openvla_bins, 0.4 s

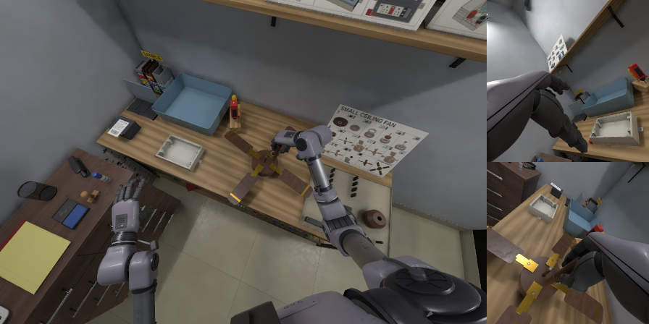R 167 -56 773, -3 41 91, -81 -55 22, 11, tips 15 34 124, 22 62 125, 5 60 125, -12 55 122, -30 57 109. L -355 121 588, -10 -35 93, 10 93 36, 96, tips 15 12 123, 26 -105 124, 5 -106 125, -16 -106 122, -40 -102 103. Base. Head -18 66. Camera 915, 0 -41 -91

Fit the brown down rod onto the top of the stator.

100 115 129 128 137 150 0 128 128 128 128 128 128 128 128 128 128 128 128 128 128 128 128 128 128 128 128 128 255 128 128 128 128 128 128 128 128 128 128 128 128 128 128 128 128 128 128 128 128
